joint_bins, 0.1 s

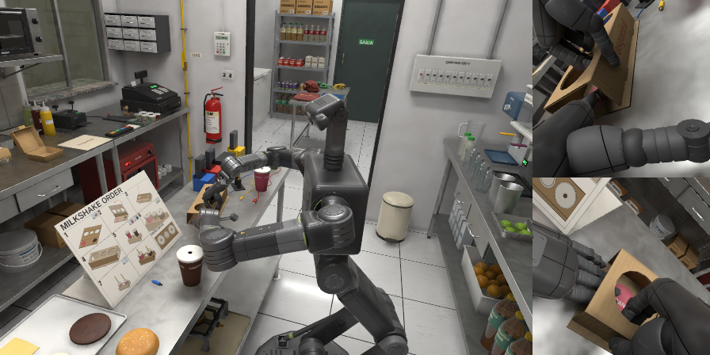R joints 58 62 -60 121 53 -84 60, 430 -265 922, -17 2 -99, 98 -11 -17, 0, tips 14 37 122, 20 49 122, 4 49 123, -10 42 56, -22 42 51. L joints 79 8 -100 83 68 -32 13, 448 -162 853, 6 -13 -99, -32 94 -14, 96, tips 115 7 57, 20 -147 93, 0 -155 100, -18 -146 97, -38 -123 84. Torso joints 304. Base. Camera 221 1055 1709, 0 -91 -42, -100 -1 4

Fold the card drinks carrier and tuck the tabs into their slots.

128 127 128 127 128 128 128 0 128 128 128 128 126 127 128 128 128 128 128 128 128 128 128 128 128 128 128 128 128 128 255 128 128 128 129 130 130 131 128 128 128 128 127 128 128 128 128 128 128 128
